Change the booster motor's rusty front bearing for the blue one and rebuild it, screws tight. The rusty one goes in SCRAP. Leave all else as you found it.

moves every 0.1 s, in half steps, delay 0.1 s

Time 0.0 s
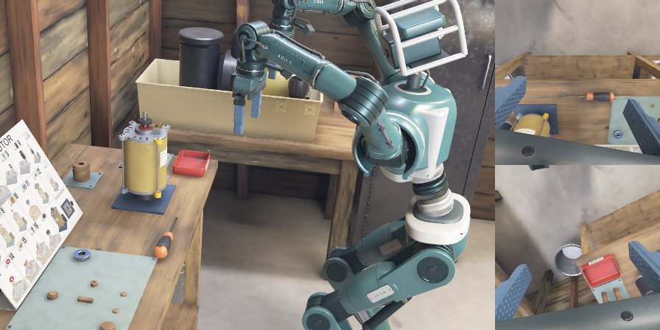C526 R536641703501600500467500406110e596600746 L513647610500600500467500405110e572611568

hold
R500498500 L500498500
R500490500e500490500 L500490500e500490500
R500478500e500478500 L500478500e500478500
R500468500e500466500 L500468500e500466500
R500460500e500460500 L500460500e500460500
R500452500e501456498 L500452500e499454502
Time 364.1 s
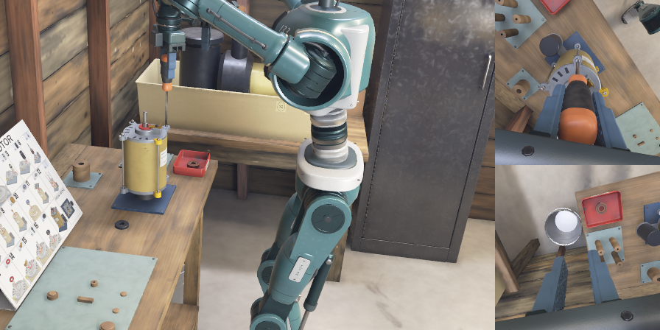C526 R480636733499600500489500401025e538592779 L457640671500600500545500411029e477569600

L499510498500620500500e486526490
L499508498500620500500e486528492
L499508498498622501500e488528492
L499508498498624501500e489526495
L497508497500624500500e489524495
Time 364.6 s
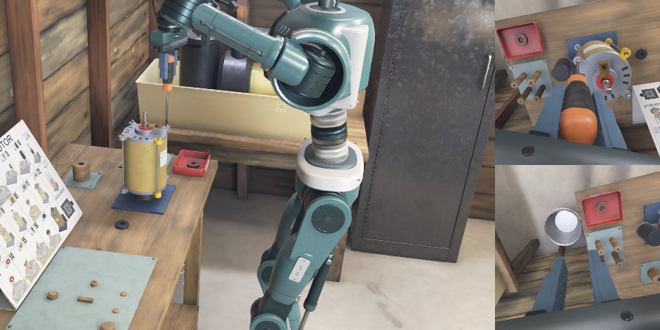C526 R480636734500600500489500401025e538592779 L457640670499600500443500418029e474575598

L497508497500622500500
L497508497499622502500
L496508499499622502500e492522498
L496508499498622501500e494520498
L496508499499622502500e494520500
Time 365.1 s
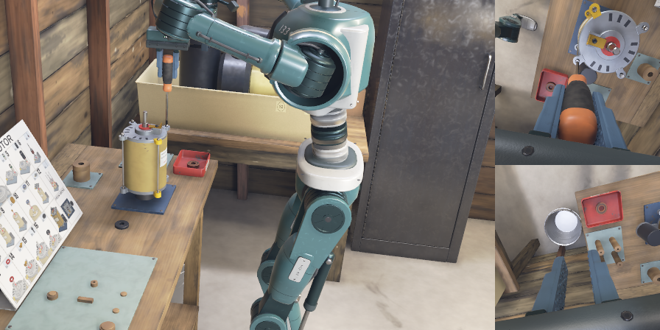C526 R480636734500600500489500401025e538592779 L457640670500600501401500512029e472580596

L496508499499624502500e494520500
L496508499499622502500e494520500
L496508499499622502500e494522500
L496508499499622502500e495518503
L496508499499622502500e496518501
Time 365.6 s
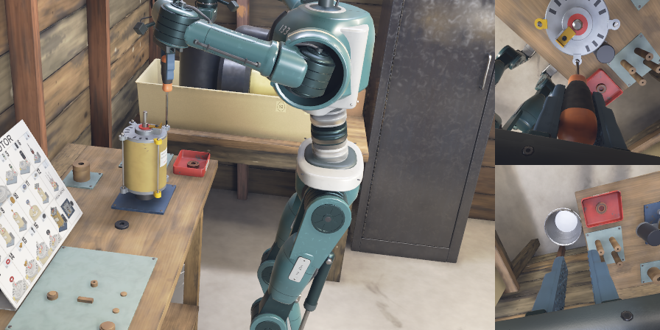C526 R480636734500600500489500401025e538592779 L457640670501600501465500594029e470585596

L498508499499622502500e496520501
L498508499499622502500e497514503
L498508501499622502500e497514503
L498508501499614502500e497514503
L498508499499574502500
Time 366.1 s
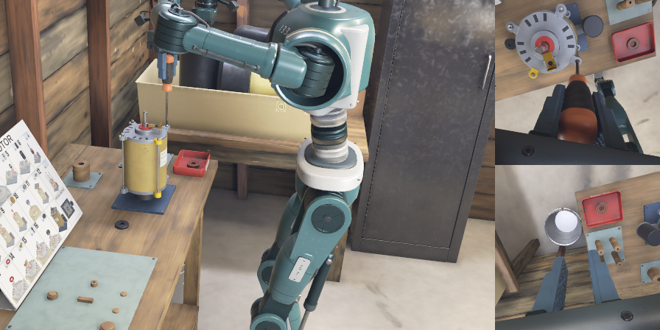C526 R480636734499600500489500401025e538592779 L457640670501600500566499575029e470588596

L496508499499530502500
hold
hold
L498496499
L498488499499494502500
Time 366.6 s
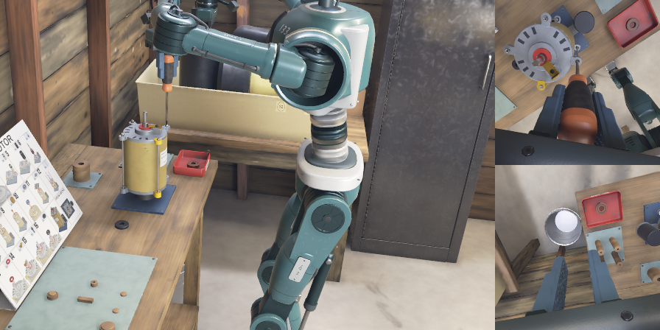C526 R480636734500600500489500401025e538592779 L457640670501600500581499559029e469589597

L498486499499454502500
L501492498500408500500e503486497
L501498498502386501500e503484497
L499500498502382501500
L501500498501382498500e502488499
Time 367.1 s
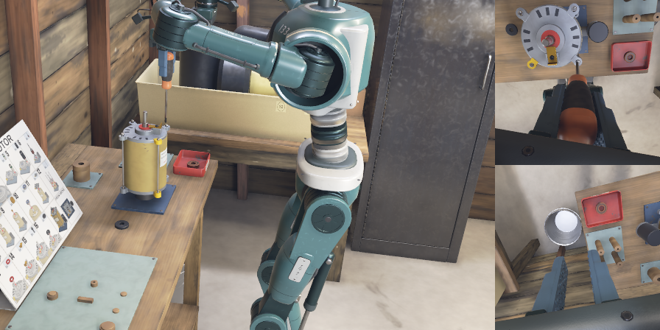C526 R480636734500600500489500401025e538592779 L457639670500600500529500596029e470587596

L500500500501380498500
L500500500500380500500e504482499
L502500499500380500500
L501498498500380500500e506480500
L500500500500382500500
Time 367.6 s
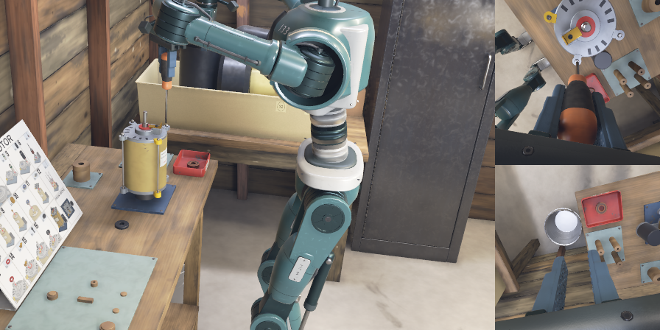C526 R480636734500600500489500401025e538592779 L457639670500600501429500570029e471583596

L502500501500382500500e508478502
L502500501500380500500
L502500501500380500500
L502500501500380500500e509478507
L500500500500380500500
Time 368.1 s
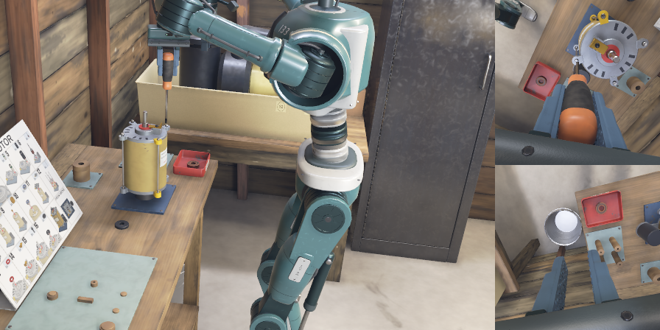C526 R480636734500600500489500401025e538592779 L457639670500600500405500470029e472578596

L499500502502380501500
L499502502502380501500e511476505
L500502500500382500500
L500500500500382500500
L502502501500380500500e514476510
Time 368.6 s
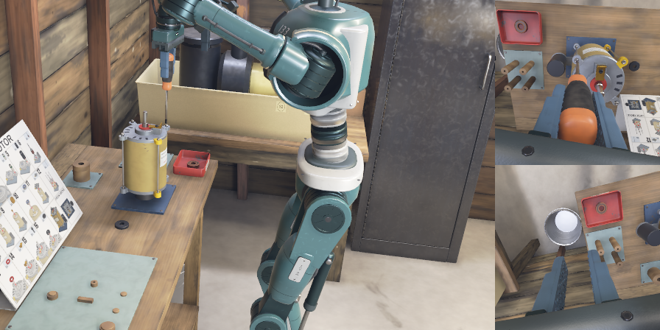C526 R480636734500600500489500401025e538592779 L457639670499600499482499402029e475572598

L499502502500380500500
L499502502500388500500e516474511
L500508500502428501500
L501512498500480500500
L501510498500544500500
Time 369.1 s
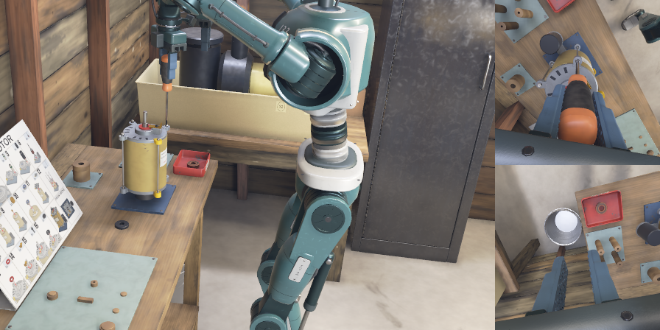C526 R480636734500600500489500401025e538592779 L457640671500600500563500422029e478567601

L499508498498594499500e488522492
L499506498498616499500e486526492
L499506498498620499500
L499506498499622502500e486528490
L499506498499622502500
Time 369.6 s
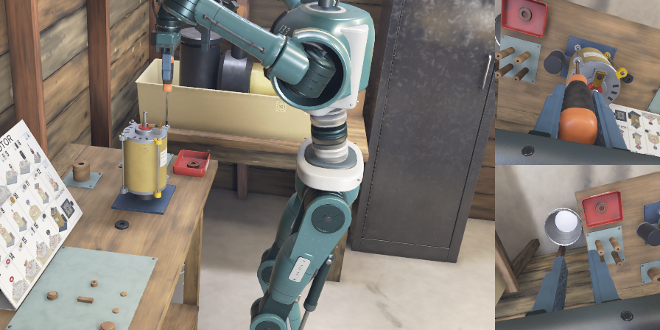C526 R480636734500600500489500401025e538592779 L457640670500600500482500402029e475572599

L499506498499622502500e490522493
L497506497498622501500
L497506497498622501500
L497506497498620501500e491524495
L497506497499622502500
